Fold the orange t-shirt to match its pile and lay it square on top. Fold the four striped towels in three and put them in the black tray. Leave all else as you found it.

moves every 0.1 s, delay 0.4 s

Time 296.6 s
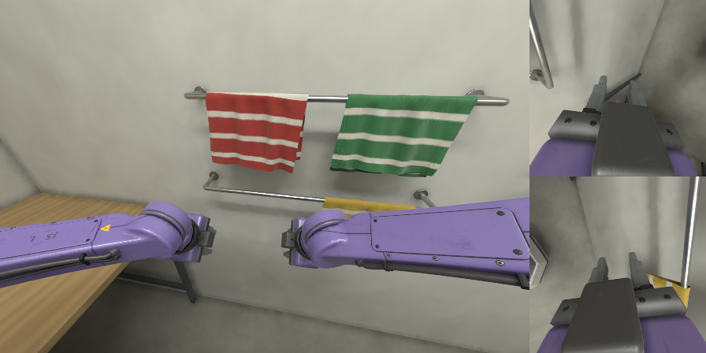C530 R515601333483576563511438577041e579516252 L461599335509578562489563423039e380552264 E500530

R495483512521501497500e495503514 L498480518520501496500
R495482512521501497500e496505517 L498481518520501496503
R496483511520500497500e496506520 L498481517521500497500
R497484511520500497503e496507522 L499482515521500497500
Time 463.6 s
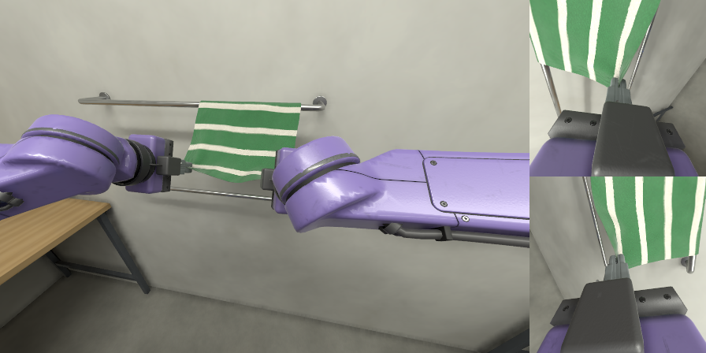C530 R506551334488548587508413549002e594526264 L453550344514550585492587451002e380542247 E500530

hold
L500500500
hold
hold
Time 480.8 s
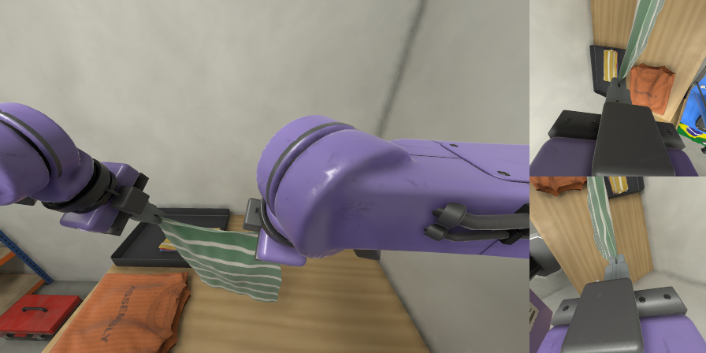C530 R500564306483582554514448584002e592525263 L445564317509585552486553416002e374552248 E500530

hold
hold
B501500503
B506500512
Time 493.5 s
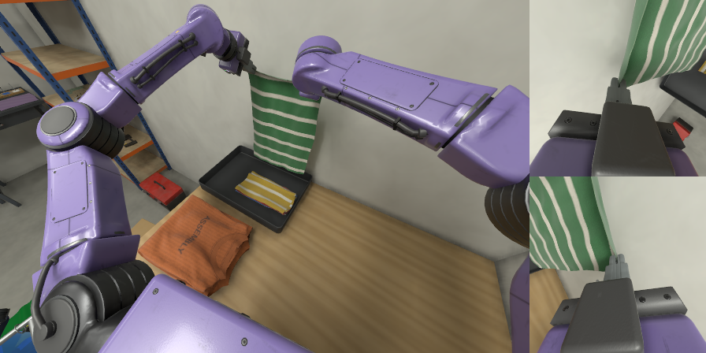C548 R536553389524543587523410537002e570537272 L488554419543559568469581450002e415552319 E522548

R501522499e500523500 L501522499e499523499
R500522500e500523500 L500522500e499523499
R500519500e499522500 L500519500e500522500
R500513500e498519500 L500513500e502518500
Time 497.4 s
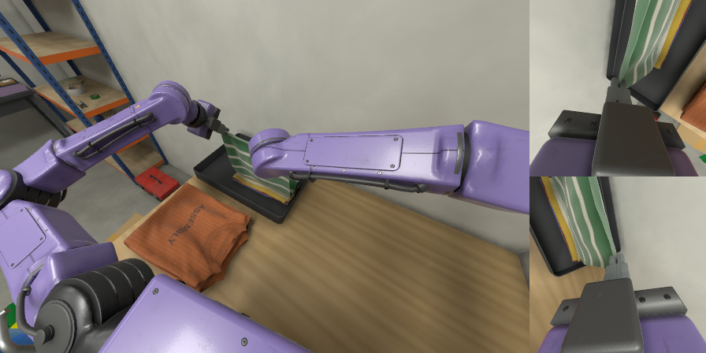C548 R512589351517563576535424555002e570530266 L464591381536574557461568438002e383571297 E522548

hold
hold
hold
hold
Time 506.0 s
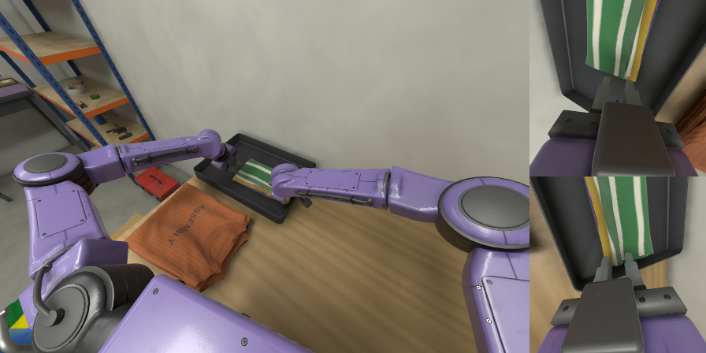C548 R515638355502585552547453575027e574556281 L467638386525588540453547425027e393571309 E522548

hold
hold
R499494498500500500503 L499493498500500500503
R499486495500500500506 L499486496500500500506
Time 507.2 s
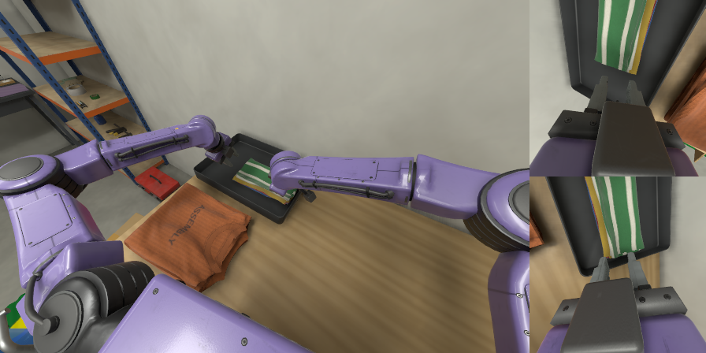C548 R514621350502585552547453575036e579546275 L467621381525588540453547425036e388569304 E522548

R517471480499498500500e523488480 L514470464500499501500
R518473479e523490479 L516472461500499501500
R519477481 L516477461
R518482483500499500500 L515482464499498500500
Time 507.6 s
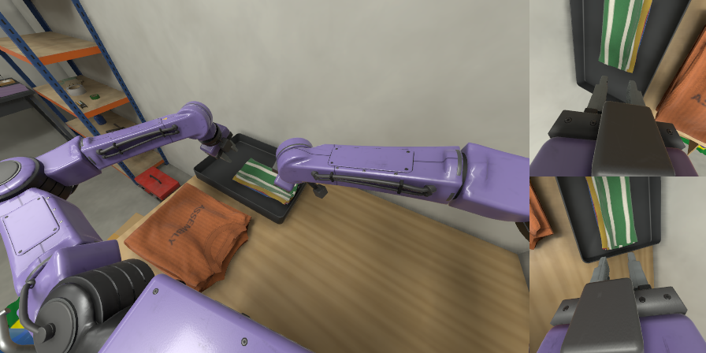C548 R517609344501585553546453575036e583539270 L469609372525588540454547425036e387568302 E522548

R515487487 L512487471
R511492490 L510491479e503496503
R506496495 L506496488
hold
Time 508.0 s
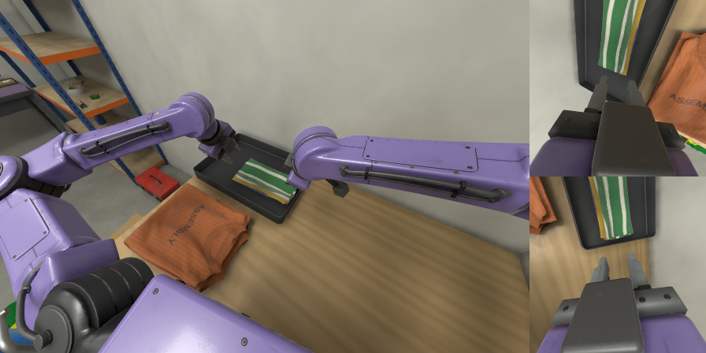C548 R524598336500585552544453576036e593534260 L475598357524588541455547424036e386564301 E522548

R500500500
R500500500
hold
hold
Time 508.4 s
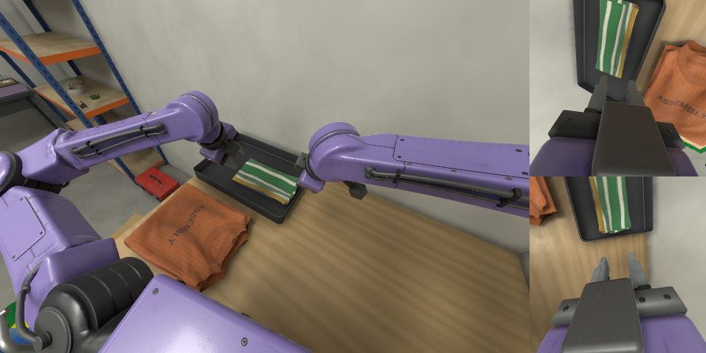C548 R527595333500585552544453577036e596533257 L478595350523588541456547423036e387563301 E522548

hold
hold
hold
hold
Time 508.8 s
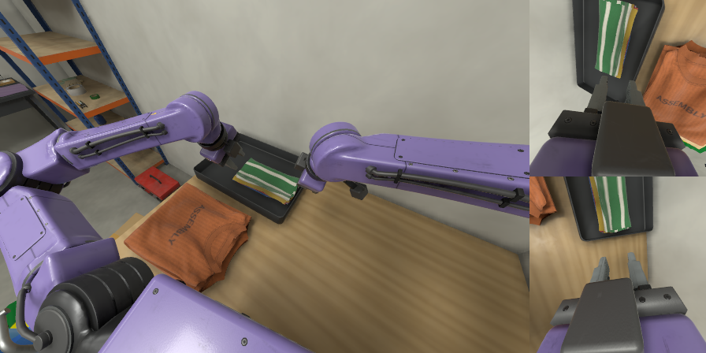C548 R528595333500585552544453577036e596533257 L478595350523589540456547423036e387563301 E522548

hold
hold
hold
hold
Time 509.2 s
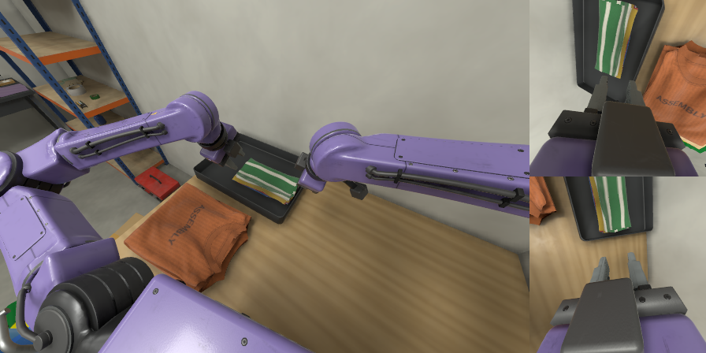C548 R528595333500585552544453577036e596533257 L478595350523589540456547423036e387563301 E522548

hold
hold
hold
hold
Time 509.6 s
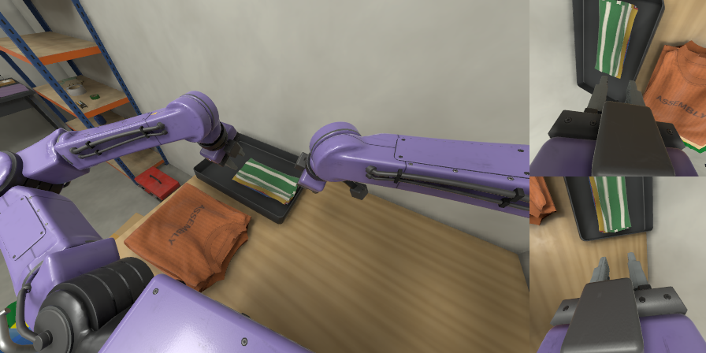C548 R528595333500585552544453577036e596533257 L478595350523589540456547423036e387563301 E522548

done
